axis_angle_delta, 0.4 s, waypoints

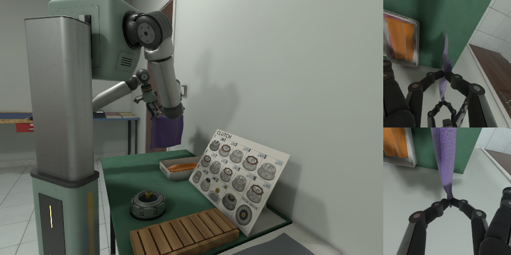R 607 -134 294, 35 -27 -90, 48 88 -8, 0, tips 0 -5 142, 23 102 129, 0 13 146, -23 102 129. L 434 -31 294, 33 -12 -94, 47 88 5, 0, tips 0 4 142, 23 -102 129, 0 -13 146, -23 -102 130. Base. Camera -584 -638 458, 93 33 -19, 34 -94 7

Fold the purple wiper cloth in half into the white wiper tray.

right position: -0.1 0.1 0.4; rotation: -0.70 -0.26 0.67 0.4; thumb: 0.0 0.4 -0.2; index: 0.0 0.1 0.0; middle: 0.0 -0.5 -0.1; ring: 0.0 -0.1 0.0
left position: -0.3 0.0 0.3; rotation: -0.06 0.08 0.99 0.6; thumb: 0.0 -0.2 -0.1; index: 0.0 0.0 0.1; middle: 0.0 0.5 -0.1; ring: 0.0 -0.1 -0.1
base: 0.0 0.0 0.0
